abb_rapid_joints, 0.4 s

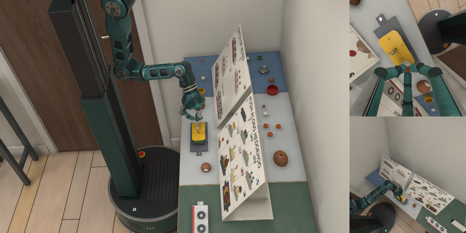R joints 14 -14 118 -28 -75 -134, 322 -112 90, 0 0 -100, -51 86 0, 9, tips 0 -11 152, 12 7 152, -12 7 152. Torso joints 818. Base. Camera 450 -1311 1417, -12 67 -73, 99 5 -12
MoveAbsJ [14.0,-14.3,118.0,-28.1,-75.0,-134.4], vmax, fine, tool0;
g_MoveTo 9.2;
Set_thumb [0.0,-11.4,151.9];
Set_index [12.0,6.9,151.9];
Set_middle [-11.7,6.8,152.2];
Set_torso [818.2];
Set_base [0.0,0.0,0.0];

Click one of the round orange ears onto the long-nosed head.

MoveAbsJ [14.0,-14.4,117.9,-28.2,-74.9,-134.3], vmax, fine, tool0;
g_MoveTo 16.5;
Set_thumb [0.0,-16.3,151.6];
Set_index [15.3,9.1,151.6];
Set_middle [-15.1,9.0,151.0];
Set_base [0.1,0.0,0.0];
